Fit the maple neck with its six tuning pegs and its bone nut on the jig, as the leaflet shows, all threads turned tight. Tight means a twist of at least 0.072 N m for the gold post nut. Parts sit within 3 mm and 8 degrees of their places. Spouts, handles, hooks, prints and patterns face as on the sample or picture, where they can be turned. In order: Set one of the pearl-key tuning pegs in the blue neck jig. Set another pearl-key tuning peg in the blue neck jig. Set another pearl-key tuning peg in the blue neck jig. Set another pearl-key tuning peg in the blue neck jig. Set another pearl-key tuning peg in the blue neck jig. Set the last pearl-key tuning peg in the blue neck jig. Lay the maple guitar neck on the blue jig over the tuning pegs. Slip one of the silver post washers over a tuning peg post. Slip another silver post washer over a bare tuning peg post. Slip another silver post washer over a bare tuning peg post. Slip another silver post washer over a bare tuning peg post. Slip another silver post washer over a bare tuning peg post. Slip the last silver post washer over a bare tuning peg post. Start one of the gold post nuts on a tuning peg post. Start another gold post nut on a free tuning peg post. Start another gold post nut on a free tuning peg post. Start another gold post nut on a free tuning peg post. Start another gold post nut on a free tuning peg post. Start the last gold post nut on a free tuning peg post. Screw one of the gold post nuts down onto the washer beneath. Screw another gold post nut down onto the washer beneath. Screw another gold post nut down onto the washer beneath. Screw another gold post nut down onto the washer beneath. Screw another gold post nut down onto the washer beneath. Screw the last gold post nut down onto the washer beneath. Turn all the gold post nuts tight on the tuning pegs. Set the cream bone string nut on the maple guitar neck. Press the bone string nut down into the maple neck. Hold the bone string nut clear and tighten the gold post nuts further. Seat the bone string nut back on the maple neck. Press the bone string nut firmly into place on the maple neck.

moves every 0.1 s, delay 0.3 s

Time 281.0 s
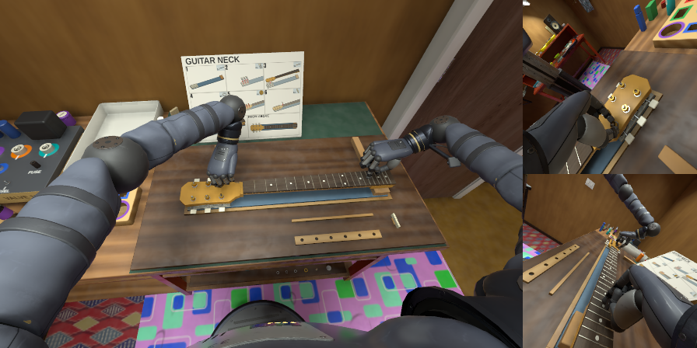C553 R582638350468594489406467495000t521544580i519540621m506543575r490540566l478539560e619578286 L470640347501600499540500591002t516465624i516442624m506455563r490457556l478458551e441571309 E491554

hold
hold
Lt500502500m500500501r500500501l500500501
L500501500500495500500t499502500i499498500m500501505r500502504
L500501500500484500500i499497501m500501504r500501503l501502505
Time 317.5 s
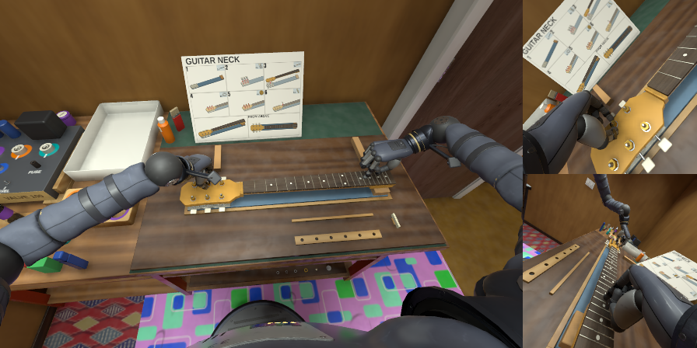C553 R582638350468594489406467495000t521544580i517549625m506543575r490540566l478539560e619578286 L459640347501600500495500400001t515464623i516440624m506457571r490460564l479461557e391595275 E491554

Ri498501500 L501502500499459501500t501492498i501506498m500499499r500500499l500499499e538513516
L501503499499472501500t501486496i502512496m500500497r500500497l501500497
Lt501488496i501511497l501499497
L500502500499501501500m500500497r500500497
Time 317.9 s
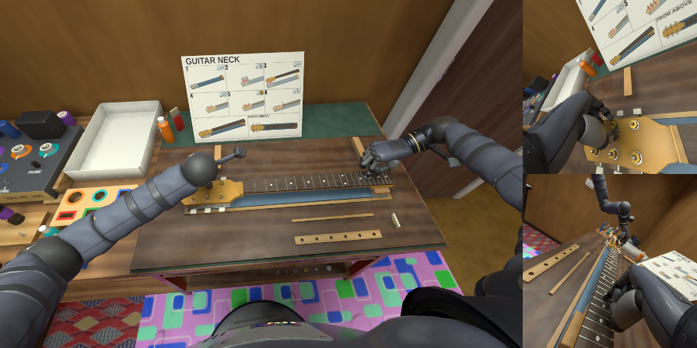C553 R582638350467594489406467495000t521544580i517548624m506543575r490540566l478539560e619578286 L459640347501600501561500421005t515467624i516438625m506456573r490460566l478461559e408604281 E491554

L500502501499515501500m500500497r500500497l501500498
L500502501499528501500m500500497l500500498
L500502501500542500500m500500497r500500497l500500498e462484487
L500502500500551500500m500500497l500500498
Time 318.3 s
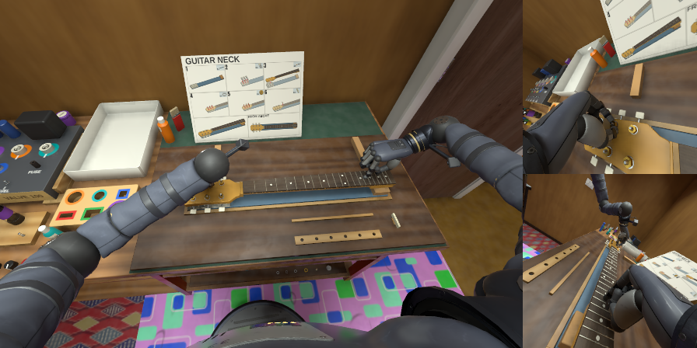C553 R582638350467594489406467495000t521544580i517548625m506543575r490540566l478539560e619578286 L459640347500600500558500419001t515465623i516442624m506456569r490460561l479460555e409604281 E491554

L500502500499554500500m500500497r500499497l500499498
L500502500499553499500
L501502500500551499500t501490497m500499498l500499498e471470495
L501503500500549499500m500499498r499499499
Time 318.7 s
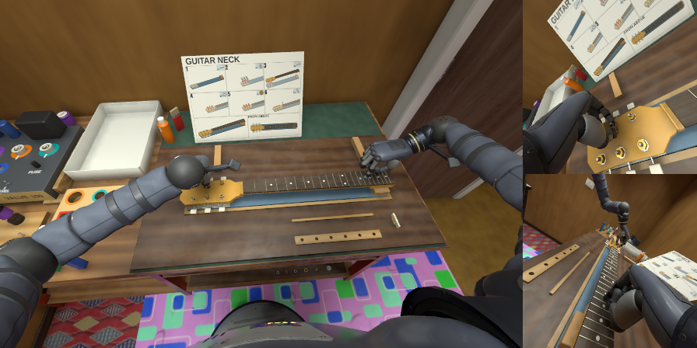C553 R582638350468594489406467495000t521544580i517548624m506543575r490540566l478539560e619578287 L459640347499600500499500400001t515465623i516441624m506456566r490459558l479460553e393596276 E491554

L501503500499545499500
Ri498502500 L501502500499542499500
L501502500500541499500r500499499l500499500
L501502500500540499500
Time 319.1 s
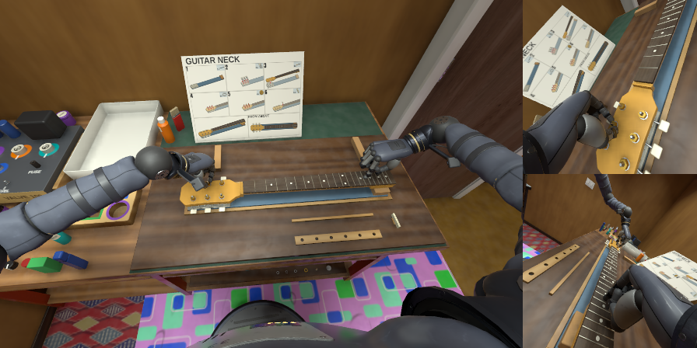C553 R582638350468594489406467495000t521544580i517548624m506543575r490540566l478539560e619578287 L459640347499600500429499430001t515464623i516441624m506455563r490458557l478459551e385585276 E491554

L501502500499540500500
L501502500499541500500
L501502500500542500500i502509497e524498524
L501502499500544500500
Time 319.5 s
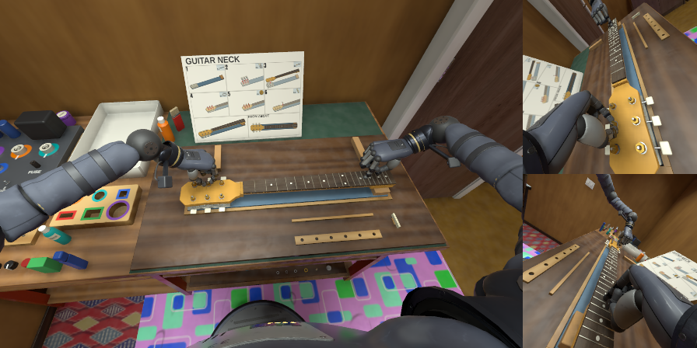C553 R582638350468594489406467495000t521544580i517548624m506543575r490540566l478539560e619578286 L459640347500600500403500474001t515464623i516441624m506455563r490457556l478458551e388582282 E491554

L501502499500547500500
L501502499500549500500
L501502499500551501500e543486531
L501502500500552501500
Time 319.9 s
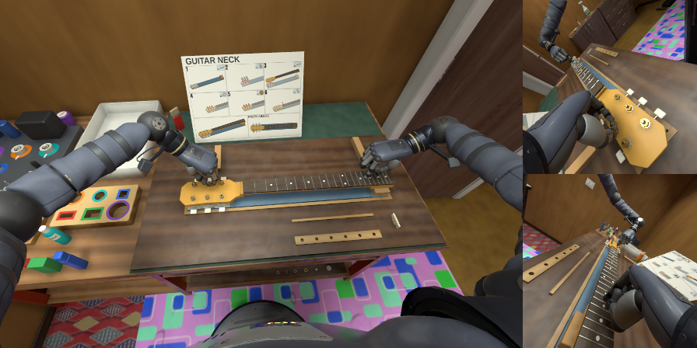C553 R582638350468594489406467495000t521544580i517548624m506543575r490540566l478539560e619578286 L460640347500600500407500538001t515464623i516441624m506455563r490457556l478458551e400581293 E491554

Ri498503500 L501502500500554501500
L500502499500555501500e542488518
L500502499500555501500
L500502500500552501500
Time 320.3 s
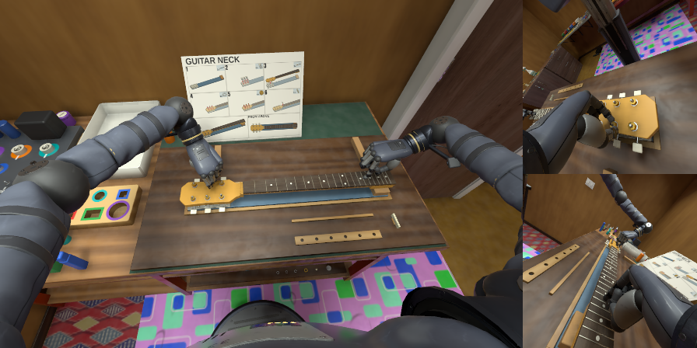C553 R582638350468594489406467495000t521544580i517548625m506543575r490540566l478539560e619578286 L460640347501600500459500591001t516465623i517442624m506455563r490457556l478458551e419576304 E491554

L500501500500543501500
L500501500500531501500t500492498i500505498
L499501500500516501500t499498499i500502499
Lt499501500i500499500
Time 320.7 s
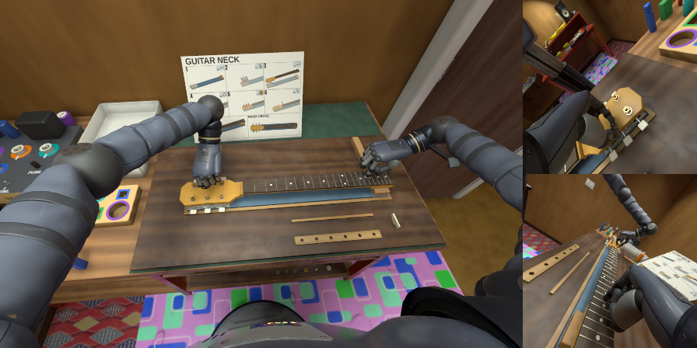C553 R582638350467594489406467495000t521544580i517549625m506543575r490540566l478539560e619578286 L460640347501600500531500595002t516465624i517442624m506455563r490457556l478458551e430572308 E491554

L500501500501500500500t499501500i500498500
hold
Li500499500
Ri498503500 Li500501500
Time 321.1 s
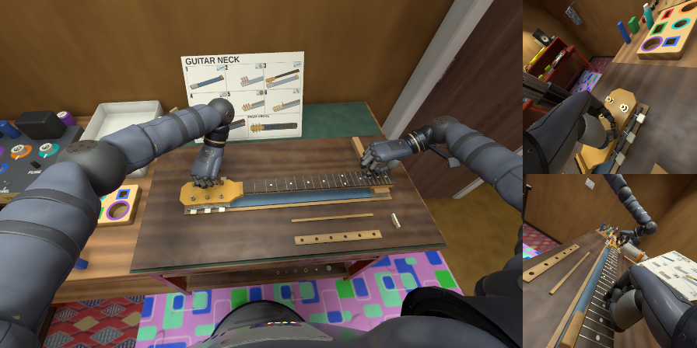C553 R582638350468594489406467495000t521544580i517548625m506543575r490540566l478539560e619578286 L460640347500600500544500590005t516468624i516441624m506455563r490457556l478458551e430572308 E491554

L500502501500497500500
Ri498504500 L500502500500487500500e498499500
L500501500500475500500
Ri498504500 L500501501500461500500t500499499
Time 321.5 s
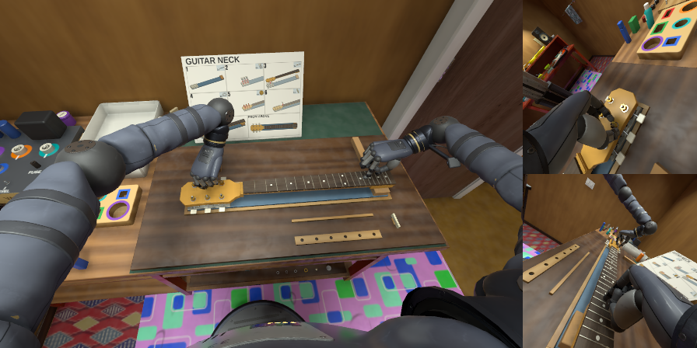C553 R582638350468594489406467495000t521544580i517548625m506543575r490540566l478539560e619578286 L460640347500600500542500591005t516468624i516441624m506455563r490457556l478458551e430572308 E491554

Ri498505501 L500502501500450500500
L500502501500446500500e468508489
L499501500500445500500
Ri497505501 L499501500500445500500
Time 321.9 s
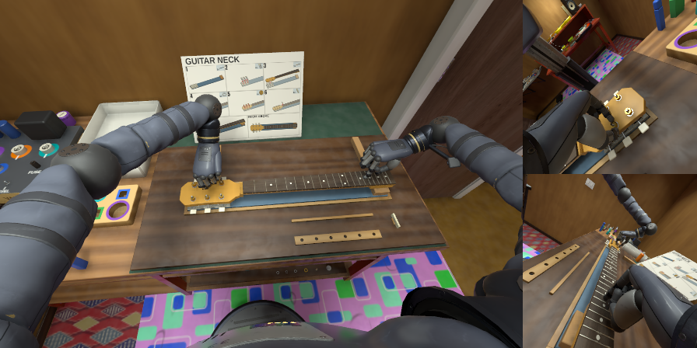C553 R582638350467594489406467495000t521544580i517549625m506543575r490540566l478539560e619578286 L460640347500600500490500599005t516468623i516441624m506455563r490457556l478458551e425574306 E491554

L500501500500447500500e452510473
Ri497506501 L500501501501449499500
Ri497506501 L500501501501451499500
Ri497506501 L500502500501453500500t500500501e462502471
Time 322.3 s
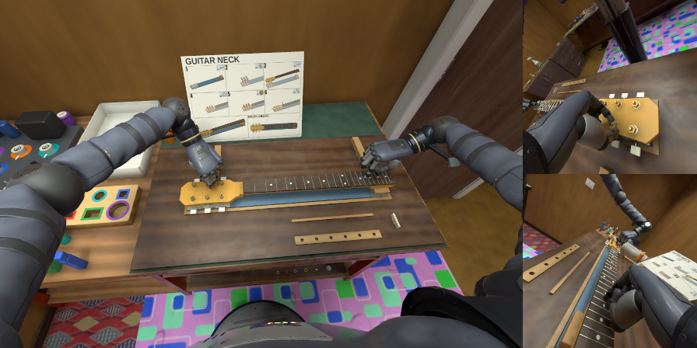C553 R582638350468594489406467495000t521544580i517549625m506543575r490540566l478539560e619578286 L460640347499600500421499562005t516467623i516441624m506455563r490457556l478458551e407578298 E491554

L500502500500456500500
Ri497506501 L500501500500458499500
L499502500500459499500t501500500i501501500
Ri497506501 L500502499500460500500
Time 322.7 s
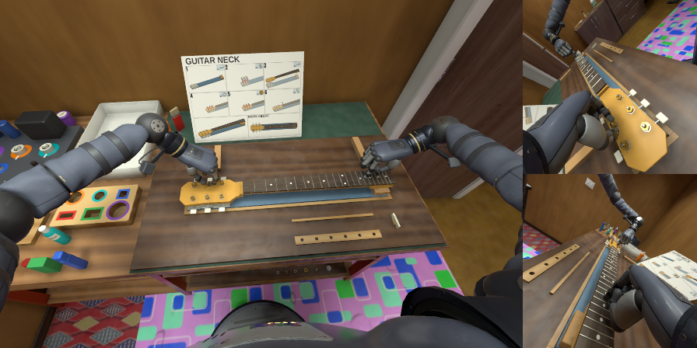C553 R582638350468594489406467495000t521544580i517550625m506543575r490540566l478539560e619578287 L460640347499600500400499497005t515468624i516440624m506455563r490457556l478458551e391579287 E491554

L501502499500461500500e492514481
L501502499500459500500e501532478
L499502500500456500500e508535481
L499502501500453501500
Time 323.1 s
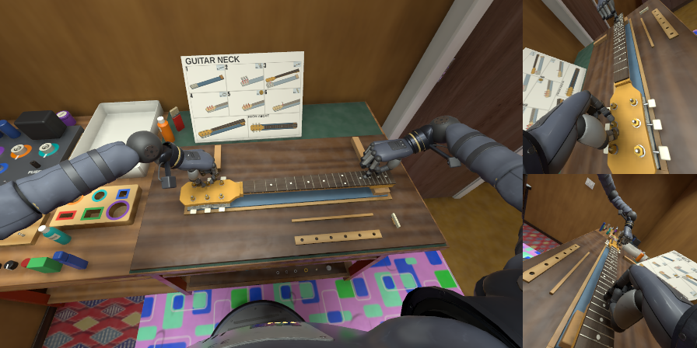C553 R582638350468594489406467495000t521544580i517550625m506543575r490540566l478539560e619578286 L460640347500600500419500442005t516468624i517440624m506455563r490457556l478458551e384581279 E491554

L499502502500450501500i499501499
L499502501501447501500i499502499
L499502501501445501500
L500502500500444500500e542522518
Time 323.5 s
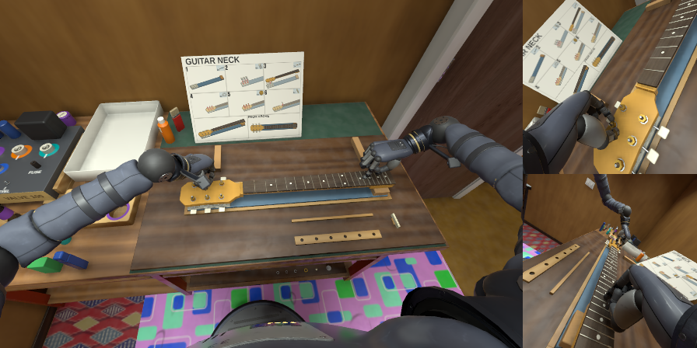C553 R582638350468594489406467495000t521544580i517550625m506543575r490540566l478539560e619578287 L459640347500600499474499404005t516468624i517440624m506455563r490457556l478458551e389594274 E491554

L500502500500446500500t499498500i498496501m500501511r500502510l501503509
L501502500500455501500i499498501l501503508e541511518
L501502500499466501500t500493498i500504499m500500507r500501506l501502505
L500502500499482501500t502489497i502511497m500499498r500500497l500499498
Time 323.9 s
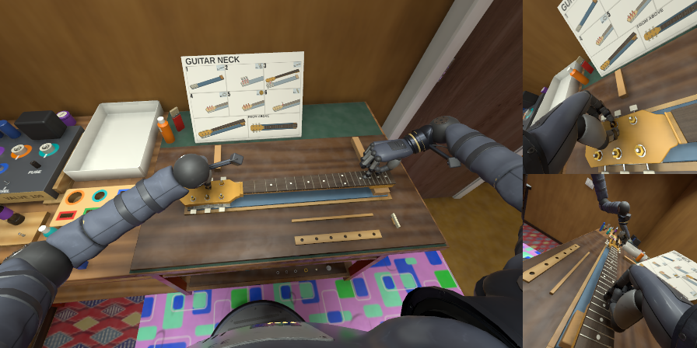C553 R582638350468594489406467495000t521544580i517550625m506543575r490540566l478539560e619578286 L459640347501600501551500414005t516468624i516439624m507456565r490458558l478459553e406604279 E491554

L500502500499496501500t502489497i502510497m500500497r500500497l501500497
L500502500499510501500t501490497m500500497r500500497l501500497
L500502501500522500500i501508497m500500497r500500497l501499498
L500502501500535500500i501509497m500500497l500500498e465488490
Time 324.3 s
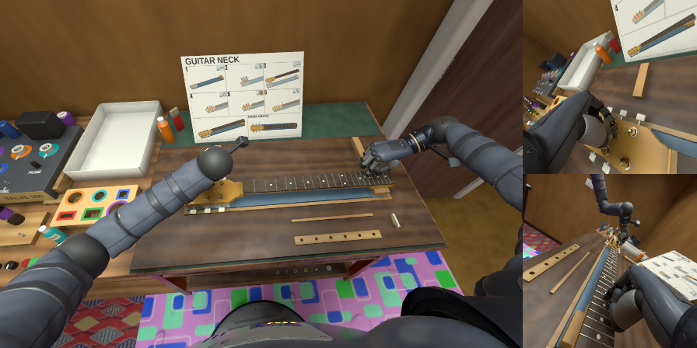C553 R582638350468594489406467495000t521544580i517550625m506543575r490540566l478539560e619578286 L459640347500600500574500432000t515464623i516441624m507456570r490460562l479461556e414606282 E491554

L499502501500546500500m500500497r500499497l500500498
Ri498505501 L500502501499552500500m500500497r500499497l500500498
L500502501500552499500
L500502501500543499500t498491497m500500497l500499499
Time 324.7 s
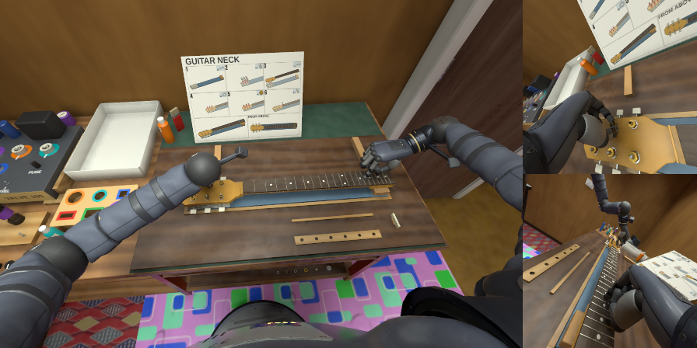C553 R582638350468594489406467495000t521544580i517550625m506543575r490540566l478539560e619578287 L459640347499600500527500404000t517464623i516441624m507456566r490459559l479460553e402602278 E491554

L501502501500531499500t498492498i501507498r500499499e480482496
L501502501500516499500t499497499i501503499m500499500
Lt499500500i500499500m500500502r500500501l500501501
Lt500501500i500498500r500501501
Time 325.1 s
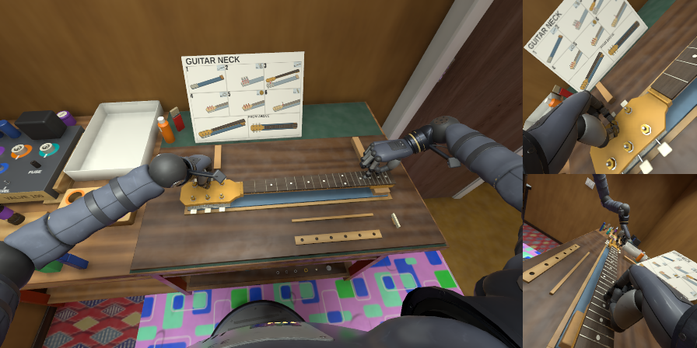C553 R582638350468594489406467495000t521544580i517550625m506543575r490540566l478539560e619578287 L459640347500600500474500403001t518464624i516440624m507456563r490458557l479459552e389593274 E491554

Ri498504500
hold
Lt499501500
L500501501
L500498501500493500500
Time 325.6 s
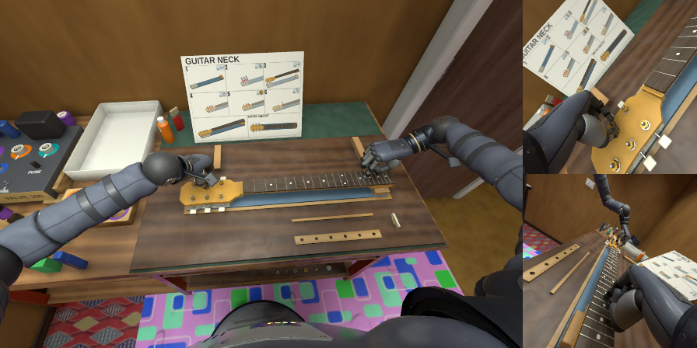C553 R582638350468594489406467495000t521544580i517550625m506543575r490540566l478539560e619578286 L459640347500600500470500405004t518466624i516438624m507456565r490459558l478460553e388592274 E491554

L500493501500483500500
L501489500500472500500i500502500
L500488500500464501500t499502500i499500500m500500502r500500502l501500502
L496491500500467501500t499503500i500499500m500499504r500502503l501501502
L491496500500475500500i500498501m499500504r500501506l500501505e512504507
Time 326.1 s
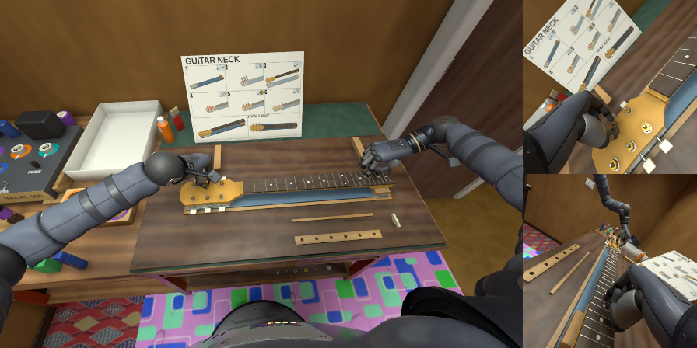C553 R582638350468594489406467495000t521544580i517550625m506543575r490540566l478539560e619578286 L459638347500600500487500401005t517467624i516438624m507456565r490459558l478460553e392595275 E491554

L483500499500485500500t499502501i500498501m499499504
L479501499m500500502
L480501499t499501500m500500502r500500502l501500502
L485501499m500500502
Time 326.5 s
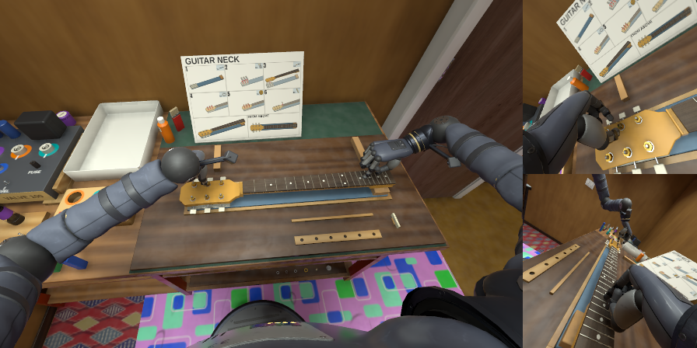C553 R582638350468594489406467495000t521544580i517551625m506543575r490540566l478539560e619578286 L455634347501600500531500405009t516470624i516437625m506456570r491460563l478461557e396598277 E491554

L492501499m500500502
Lm500500502
hold
L500502501
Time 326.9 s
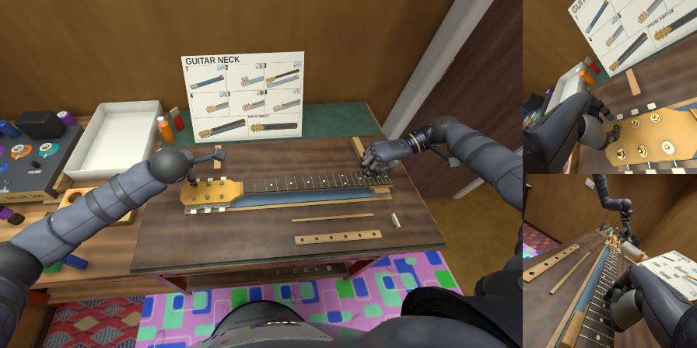C553 R582638350468594489406467495000t521544580i517550625m506543575r490540566l478539560e619578286 L449634347500600500531500405010t515471624i516436626m506456572r491460565l479462559e392597274 E491554

Lm500501501
Ri498505501
hold
L500506500500501500500
L500511500500502500500
L500514500
L500513501t500497500i500504500
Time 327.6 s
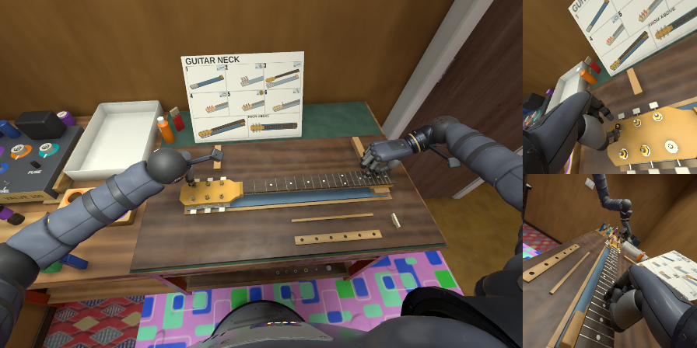C553 R582638350468594489406467495000t521544580i517550625m506543575r490540566l478539560e619578286 L449635347500600500531500405009t515471624i516436626m506457574r491460565l479462559e392597274 E491554

L500509501500501500500t500496500i500505500
L500504500500502500500t500496500
L500501500500502500500t500498500i500501500
L500501500500503500500t500496499i501505499m500500499l500499500
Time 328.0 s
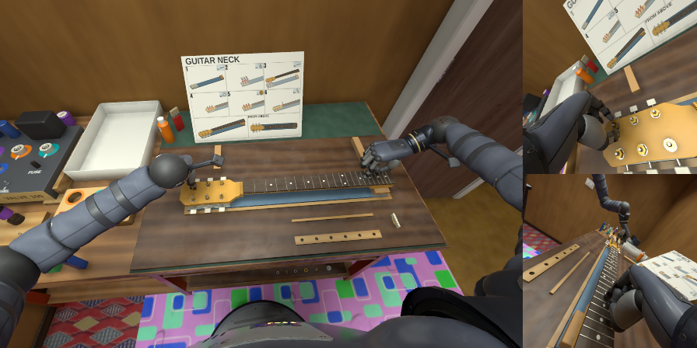C553 R582638350468594489406467495000t521544580i517550625m506543575r490540566l478539560e619578286 L449640347500600500529500404007t515469624i516438626m506457574r491460565l479462559e392598273 E491554

L500501501500512500500t500492498i501510497m500500497r500499498l500499498
L500502501500523500500t501488496i502513495r500500497
L500502500500538500500m500500497l501500497e476478492
L500501500499549500500t501488496i502511496m500500497r500500497
